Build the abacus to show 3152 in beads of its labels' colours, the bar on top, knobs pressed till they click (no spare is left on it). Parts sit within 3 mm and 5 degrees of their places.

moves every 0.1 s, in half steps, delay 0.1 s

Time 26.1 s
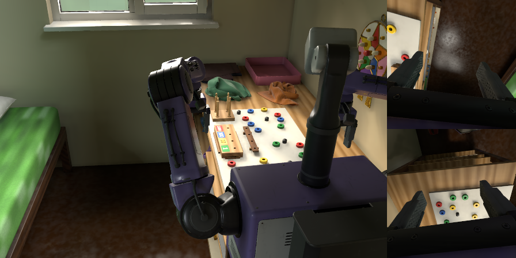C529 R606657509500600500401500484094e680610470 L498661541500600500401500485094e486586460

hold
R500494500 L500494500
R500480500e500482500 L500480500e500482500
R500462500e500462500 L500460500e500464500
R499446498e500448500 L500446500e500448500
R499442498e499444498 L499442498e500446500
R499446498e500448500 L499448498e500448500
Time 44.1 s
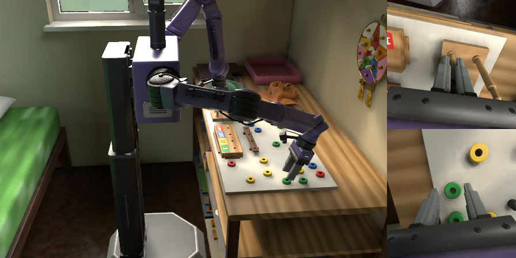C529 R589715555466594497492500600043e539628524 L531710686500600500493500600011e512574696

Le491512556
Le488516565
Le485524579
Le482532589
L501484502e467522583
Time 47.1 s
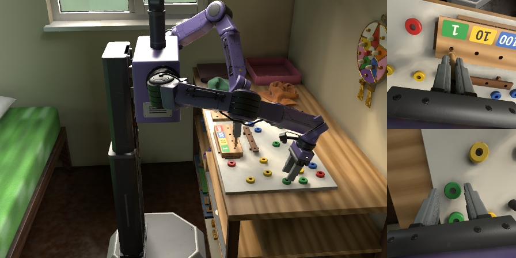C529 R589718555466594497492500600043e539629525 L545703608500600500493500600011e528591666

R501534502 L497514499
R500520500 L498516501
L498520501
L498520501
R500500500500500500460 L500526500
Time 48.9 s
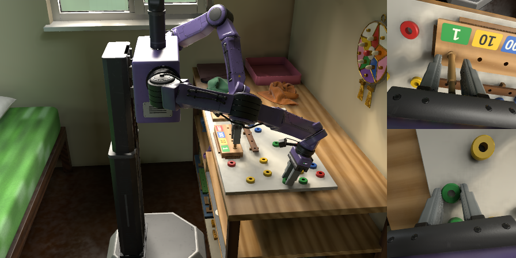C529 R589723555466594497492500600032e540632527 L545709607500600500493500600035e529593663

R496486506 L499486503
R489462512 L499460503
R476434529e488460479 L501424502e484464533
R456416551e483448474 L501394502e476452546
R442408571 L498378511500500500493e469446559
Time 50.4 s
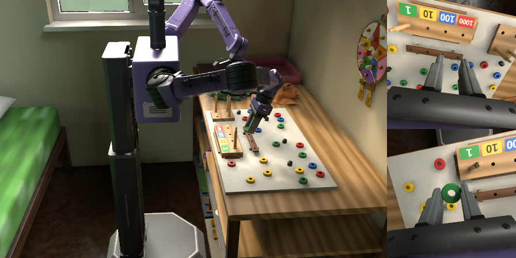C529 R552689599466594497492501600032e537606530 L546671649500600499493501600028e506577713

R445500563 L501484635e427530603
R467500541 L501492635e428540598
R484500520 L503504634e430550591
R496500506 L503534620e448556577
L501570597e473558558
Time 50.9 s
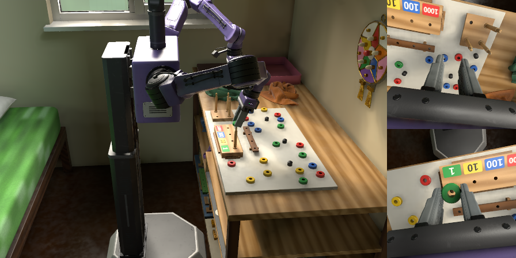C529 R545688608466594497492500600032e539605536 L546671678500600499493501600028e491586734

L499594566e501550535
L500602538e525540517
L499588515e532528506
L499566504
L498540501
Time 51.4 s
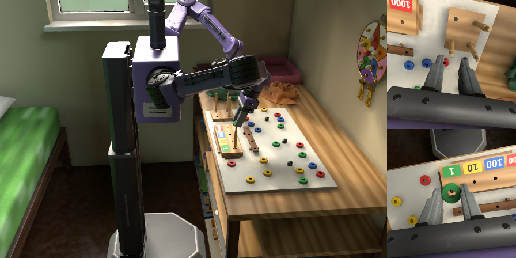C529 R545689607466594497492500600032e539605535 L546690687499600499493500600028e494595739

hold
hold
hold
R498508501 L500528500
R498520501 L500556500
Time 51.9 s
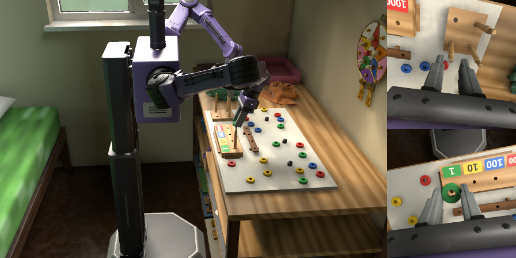C529 R545689607466594497492500600032e539605536 L546693687500600500493500600028e496595739

R498540501 L500580500e544526492
R501558502 L502584499e545530491
R500580500 L500572500e540530493
R500594500 L500552500e528522495
R499592498 L500528500
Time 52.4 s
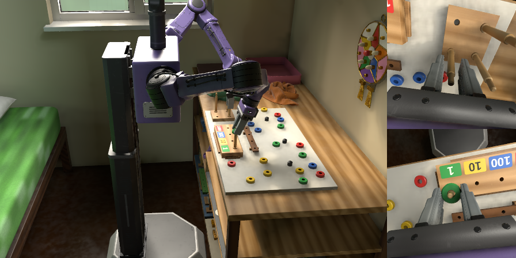C529 R545702608466594497492500600032e542612538 L546709687499600500493500600028e505601737

R500582500
R500558500
R500540500e506524506
Re503514501
hold
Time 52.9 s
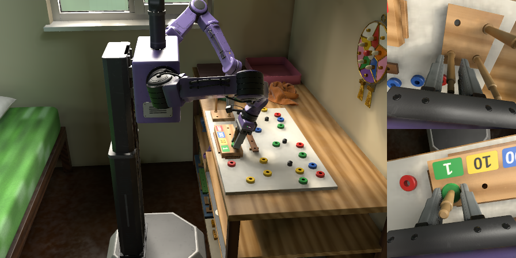C529 R545715608466594497492500600032e544619541 L546710687500600500493500600028e505602737

R500500500
R498500501500500500510 L500500500500498500472
hold
hold
hold
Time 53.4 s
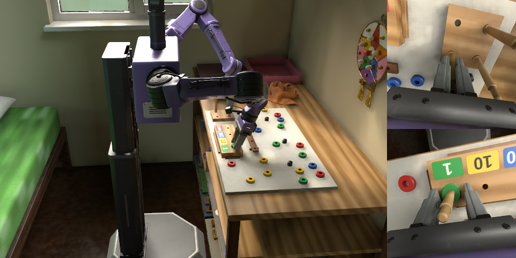C529 R545715608466594497492500600042e544619541 L546710687500600500492500600011e505602737

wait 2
R506480500 L500474500
R518464502 L499450496
R550466504e500492506 L498436475
R581486502e506516513 L497444446
R603508473 L499466411e547466446
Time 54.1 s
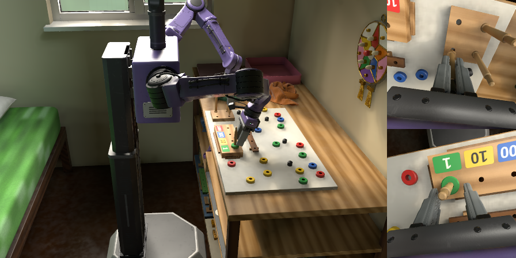C529 R552710608466594497492500600042e544618541 L546701683500600500492500600011e503597735

R607520442 L501486386e572470421
R594524417500502500500 L500500369500500500500e582478407
R576522413 L496504364e580484395
R551516428 L494506363e575492390
R533510449 L494508365e567498386
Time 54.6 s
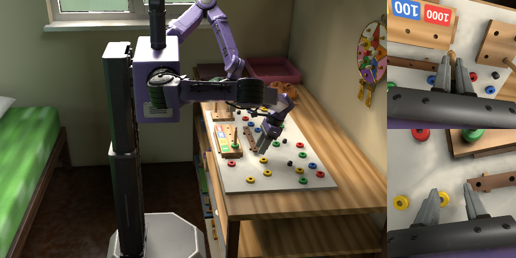C529 R571715594465594498493500600042e544624537 L546700657500600501492499600011e520591715

R518506473 L496510364e558504385
L497510368e549508388
R503500497 L497508379e537512399
L496506394e527514413
L497504423e518514435
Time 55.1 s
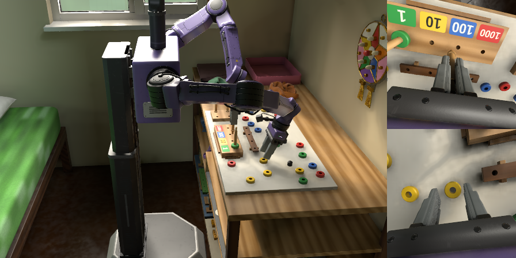C529 R573715590466594497493500600042e543625535 L545702629500600501492499600011e530593691

L499504448e511510458
L502502474
hold
hold
hold
R498520501 L496502499
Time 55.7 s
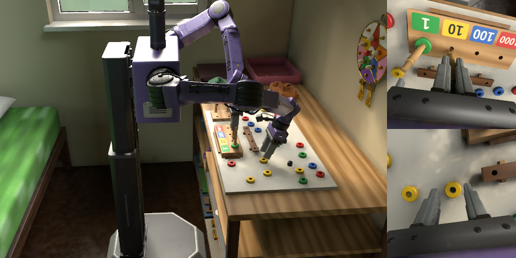C529 R573715590466594497493500600042e543625535 L545703623500600500492500600011e531594686

R499538503 L493504498
R499546503 L494508500
R499536503 L498512501
R500522500500500500500 L500516500
L500520500
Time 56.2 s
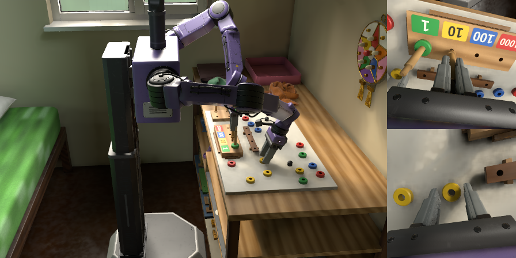C529 R573722591466594497493500600042e544628538 L544704622500600500492500600011e532594685

L500520500
R500500500500500500460 L500520500
R500498500500500500460 L500516500
R500498500500500500463
L500504500
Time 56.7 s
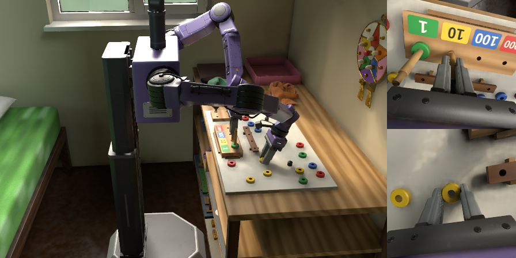C529 R573723591466594497493500600032e544629538 L544708622500600500492500600011e533596683

hold
hold
L500502500500500500524
hold
hold
hold
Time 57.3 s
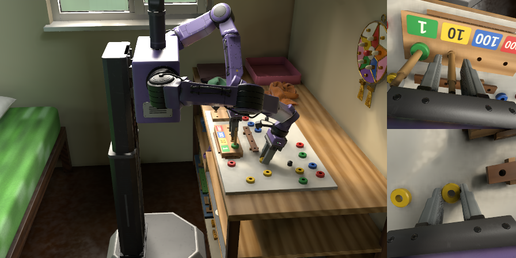C529 R573723590466594497493500600032e544629538 L544709622500600500492500600035e533596683

L498484501
L498460501e489482518
R497488503 L500426500e479466530
R492466507 L500398500e469456540
R482442521 L500382513500502500493e458448550
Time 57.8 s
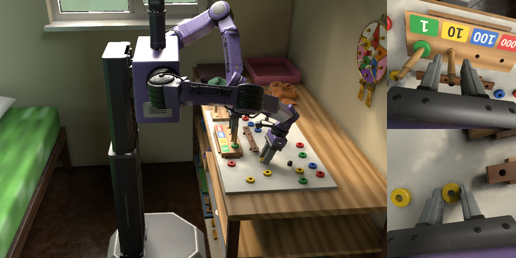C529 R573722591466594497493500600032e544627537 L544701622500600500492500600035e530591687

R464422538 L498378530e450448565
R451412555 L499396559e448458583
R443408562 L501424590e446474601
R440410567 L501458616e445494612
R438412567 L502486630e444510616
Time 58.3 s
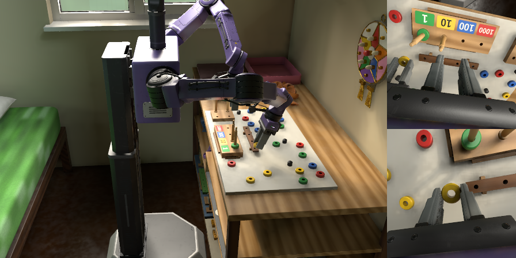C529 R564705600466594497493500600032e543615538 L544679633500600500493500600028e518583706

R437418570 L503500632e442520615
R431428572 L501508635e436530610
R432446574 L501508635e429538607
R435468569 L501508635e423548602
R448486558 L501508635e417556598
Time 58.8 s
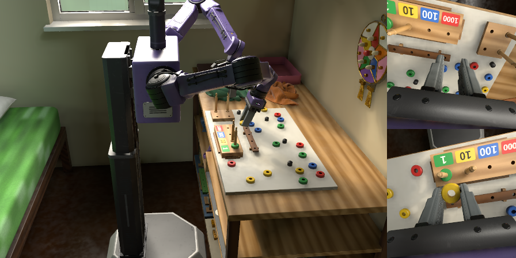C529 R550689615466594497492500600032e541606545 L545678662500600499493501600028e503590731

R463500540 L501510635e413566591
R479504524 L501516633e411576581
L501524628e414588571
L501540614e430590555
L501556589e450582540
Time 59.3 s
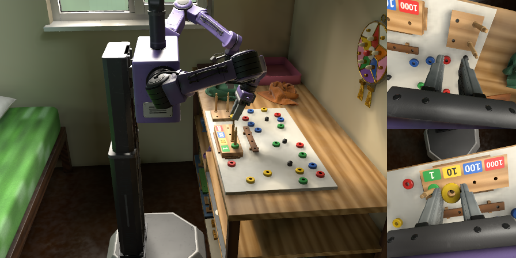C529 R544689623466594497493500600032e542605549 L545681690500600499493501600028e484608748

L499562559
L498552532
L501534515
L499516504
hold
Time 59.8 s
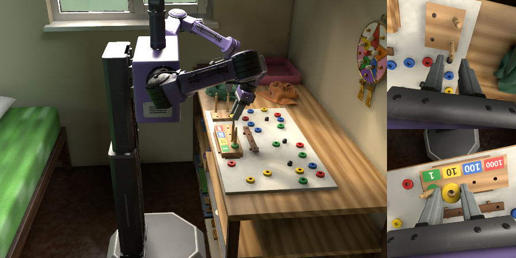C529 R544689623466594497493500600032e542605549 L545691700500600500493500600028e481616751

hold
hold
R500508500 L502520499
R500520500 L501542497
R500540500 L502566499
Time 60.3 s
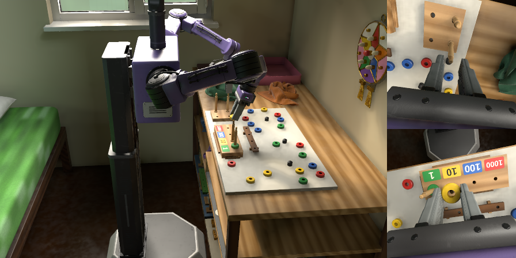C529 R544690623466594497493500600032e542606549 L545695700500600500493500600028e483615751

R500558500e513536506 L500576500
R500580500 L500572500
R499594498 L500560500
R500592500 L500540500
R500580500e511546513 L499526498
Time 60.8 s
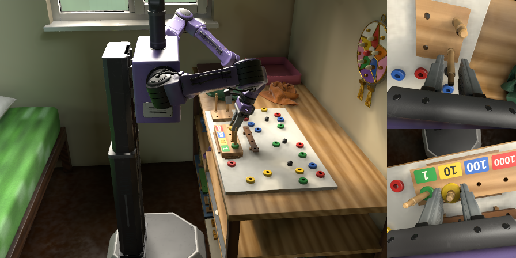C529 R544706623465594497493501600032e545615553 L545709700500600500493500600028e489615749

R500558500e508540504
R499538498e505528503 L500506500
R499520498 L500500500
hold
hold
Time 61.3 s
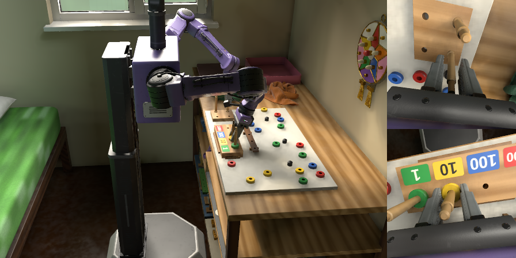C529 R544715622466594497493500600032e546620554 L545710700500600500493500600028e490616749

R501498502500500500510 L500500500500500500472
L500500500
R500498500
hold
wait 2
R504476499501500497500 L500474500e485504505
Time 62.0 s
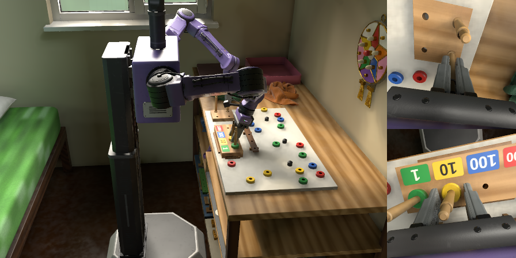C529 R544715622466594497493500600042e546620554 L545710700500600500493500600011e490616749

R513456495 L499452496
R546450486501500491500 L498436475
R582464474501500489500e495484480 L497444448
R610488458501500485500e498502475 L499464416
R619508440501500483503e497510467 L500484388
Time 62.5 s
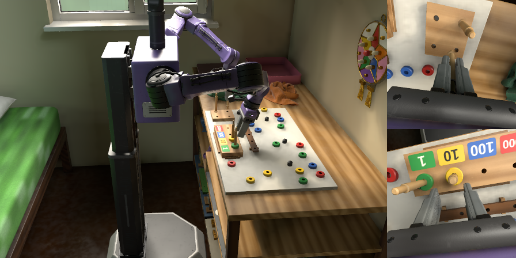C529 R555707619472596498493500600042e545616550 L545700693500600500493500600011e491610747

R603520417502500480500e493508448 L501500371
R578522393501500478500e486502427 L497506366
R547522376501500478500e474496403 L494508365e606466407
R525520369501500478500e464492394 L494508365e597476401
R513522365501500478500e454494391 L494508365e589484394
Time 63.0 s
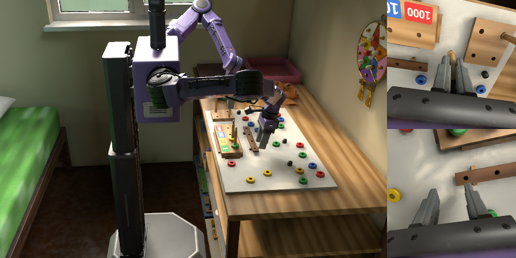C529 R571712597486599499493500600045e542617534 L544701665500600501493499600011e515600728

R510520368501500478500e447498393 L497508368e579490391
R507520377501500483500e446504404 L497508379e565496398
R504516395501500485500e448506421 L496506396e550500411
R501512422e459508442 L497506423e533502434
R500508449500500494500 L500504449e521504457
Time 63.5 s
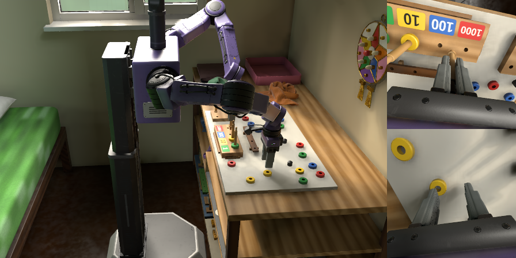C529 R573716571499600501493499600045e530617513 L544702641500600501493499600011e528598707

R502502474 L500502477
hold
L500500500
hold
hold
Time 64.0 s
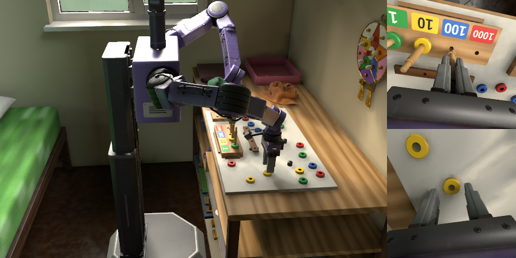C529 R573716568500600501493499600045e528618511 L544703638500600500493500600011e530598704

R500520500 L496502499
R500538500 L493506498
R500546500 L493510498
R500536500 L497512499
R500520500 L497516499
L500520500
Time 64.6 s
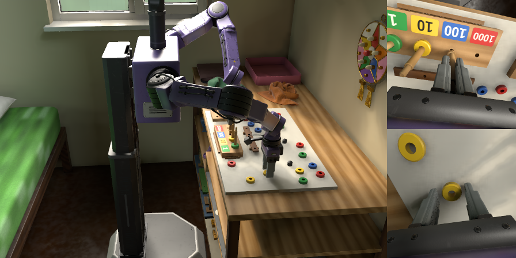C529 R573723568500600501493499600045e531621513 L543704637500600500493500600011e530599703

L498522501
R500500500500500500460 L500520500
R500500500500500500460 L500514500
R500500500500500500467 L500510500
hold
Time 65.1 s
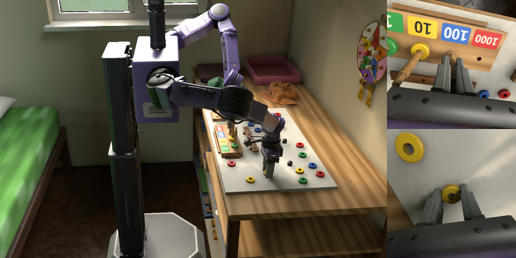C529 R573724568500600501493499600032e531621513 L543708637500600500493500600011e532601702

hold
hold
L500500500
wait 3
L500500500500500500524
hold
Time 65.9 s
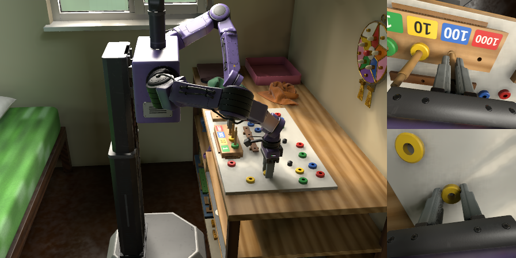C529 R573724568500600501493499600032e531621513 L543708637500600500493500600011e532601702

hold
hold
R500498500 L500498500
R496480508 L500478500
R491458516 L500448500
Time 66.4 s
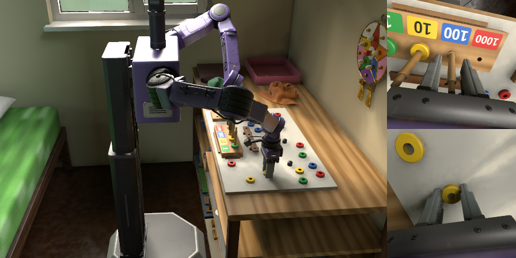C529 R573724568500600501493499600032e531620513 L543708637500600500493500600035e531600702

R478436541 L499412503e467458526
R465424565 L497384505500500500493e453448537
R453420586 L494372521e440446554
R449420593 L491374541e428452569
R448422596 L485396573e416468590
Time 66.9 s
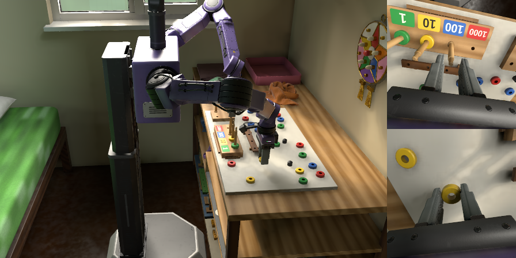C529 R567709579501600501493500600032e531610517 L542687639500600500493500600028e521590711

R448424596 L480420602e408490607
R449426598 L476446622e399514619
R447430600499500503500 L474464634e391538621
R444442603 L470476637e385560615
R441456607 L470480637e380584608
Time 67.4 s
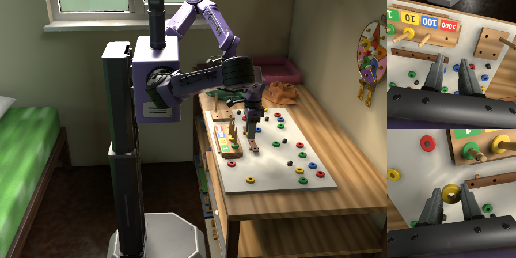C529 R556693601500600500493500600032e534599531 L538672662501600499493501600028e498593736

R444474602 L470484635e380622602
R449490591 L472490634e388664587
R462502570 L474518627
R474506549 L477552613
R487506525 L483586582
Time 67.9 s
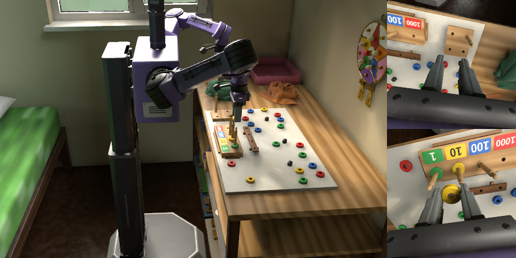C529 R545689620500600499493501600032e537595547 L532671691501600499493501600028e473628754

L490604546
L494598519
L496580506
L499548503
L498524501
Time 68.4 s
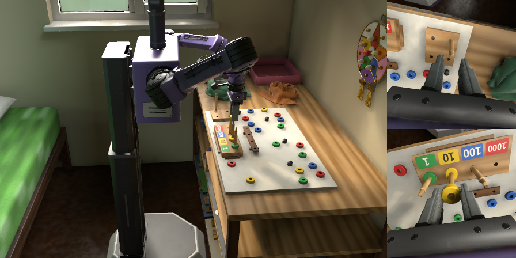C529 R544690622500600500493500600032e537595549 L530690699500600500493500600028e466642753

hold
hold
hold
R499508498 L502526499
R499518498e507514502 L502556499
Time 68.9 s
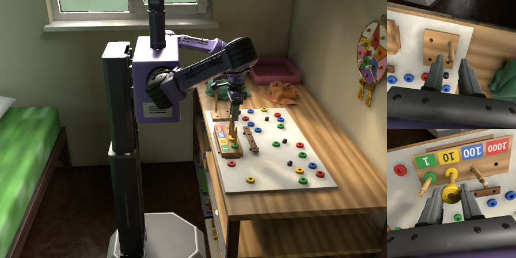C529 R544690622500600500493500600032e537595549 L530693699500600500493500600028e466642753

R497536499e513522506 L502580499
R500550500e517528511 L500584500
R500570500e520536521 L500570500
R500582500e521542525 L500552500
R500582500e520544523 L500528500
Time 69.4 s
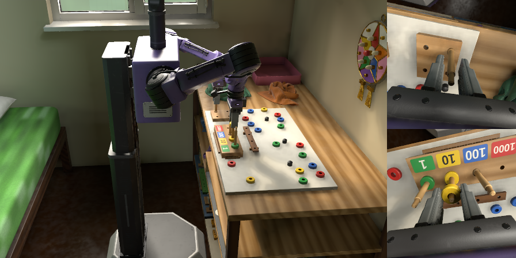C529 R544702622499600500493500600032e541602552 L530709699500600500493500600028e468639753

R499570498e517538518
R500548500
R500530500 L499500498
R500516500
hold
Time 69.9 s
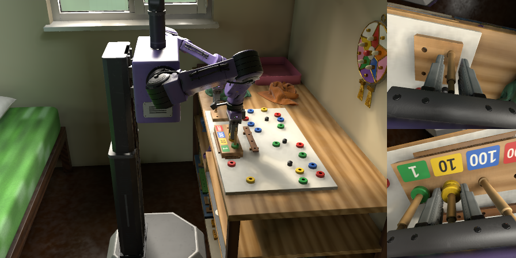C529 R544712622500600500493500600032e543607555 L530710699500600500493500600028e468639753

hold
R500500500500500500510 L500500500500500500472
hold
hold
hold
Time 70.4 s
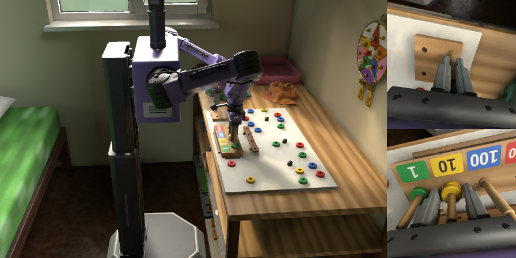C529 R544713622500600500493500600042e543608555 L530710699500600500493500600011e468639753

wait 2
R504478499 L500476500
R516460499 L501452497
R553462501e497494484 L506438479
R587480500e506518485 L510442461
R610502501e513538494 L519462437e604348490
R614516499500498500500e513542502 L524484420e629338464
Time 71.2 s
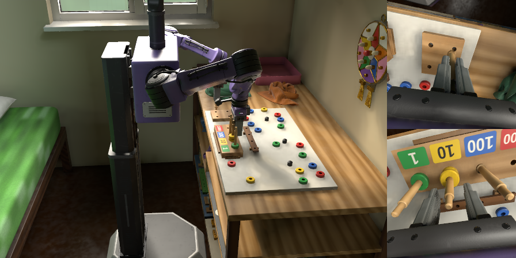C529 R553707623500600500493500600042e543608553 L531700695500600500493500600011e476627753

R614524499e515548512 L526500402e644360440
R619528502e515556520 L528506389e649398418
R623530502501500497500e513562527 L531510380e645428404
R620532504e512562534 L533512375e635452395
R604528501e508554535 L530512378e615472398
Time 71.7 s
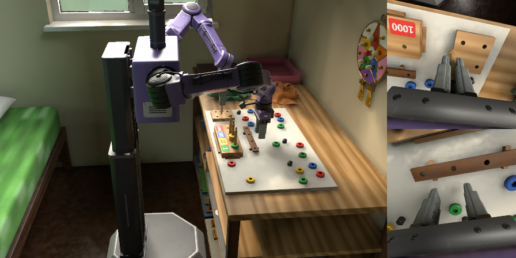C529 R579712623499600500492500600042e546621557 L537700674500600501493498600011e508603736

R577520501e504542530 L526510390e591486408
R547512501 L518508411e567494424
R523504500 L513506439e543500447
L508504461
hold
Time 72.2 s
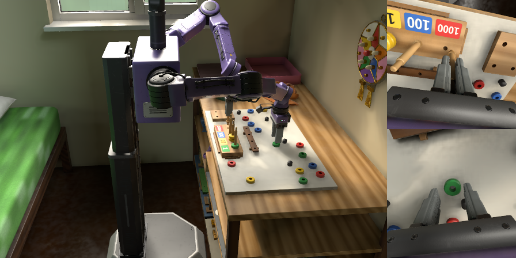C529 R593716623500600500492500600042e547627561 L542702654500600501493499600011e522601720

hold
hold
hold
R501520502 L496502501
R501538502 L494504500
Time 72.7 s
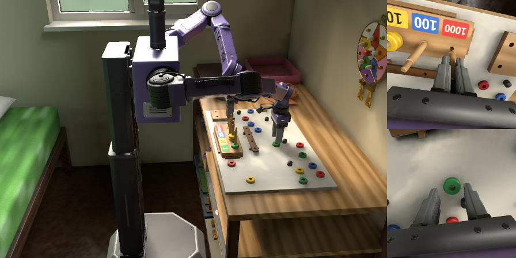C529 R593716623500600500492500600042e547627562 L542703652500600500493500600011e523601720

R499546503 L494508500
R501536502 L496512499
R499520503 L497516499
R500510500 L500520500
L500520500
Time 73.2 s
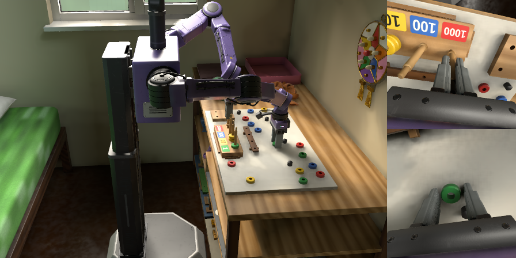C529 R593724624500600500492500600042e547631564 L541705652500600500493500600011e524602719

R500500500500500500460 L500520500
R500498500500500500460 L500516500
R500498500500500500460 L500510500
hold
L500502500
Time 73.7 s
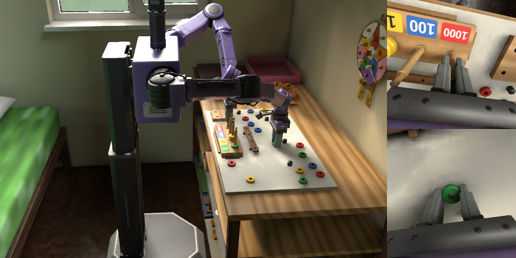C529 R593723624500600500492500600030e547631564 L542708652500600500493500600011e525603718

hold
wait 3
L500502500500500500524
hold
hold
hold
